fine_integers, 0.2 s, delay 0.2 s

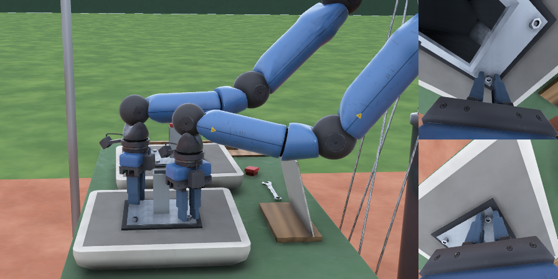R 662 -133 89, 0 0 -100, -51 -86 0, 23. L 563 12 91, 0 0 -100, -97 -26 0, 21. Base. Camera 861 1218 587, -27 -93 -25, -96 27 1
66183,-13283,8892,30276,-8303,30,2300,56283,1203,9077,-24911,19107,-33,2065,0,0,0

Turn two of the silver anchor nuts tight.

66202,-13284,8953,30278,-8306,43,0,56252,1255,9034,-24922,19128,2,22,0,-9,-3
